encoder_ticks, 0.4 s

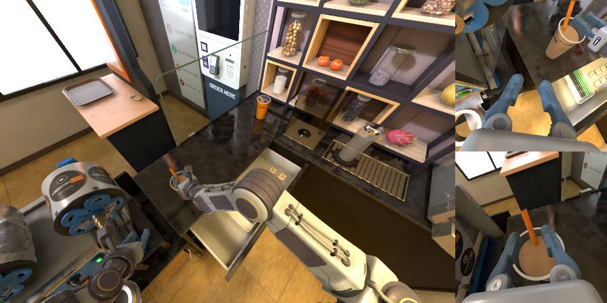R joints 109 -10 16 79 12 42 -1, 602 -71 372, 93 15 -32, 16 -99 0, 30. L joints 113 43 62 119 40 25 133, 459 123 415, 64 -31 -71, -43 -90 0, 24. Torso joints 742. Base. Camera 221 -44 957, 50 -36 -79, -59 -81 0
3288,1935,2234,2952,2188,2529,2032,30,3329,2543,2749,3405,2499,2329,3561,24,742,0,0,2048

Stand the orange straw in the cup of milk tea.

3456,1996,2332,3287,2330,2675,2118,30,3329,2542,2749,3405,2500,2329,3562,24,742,0,0,2048
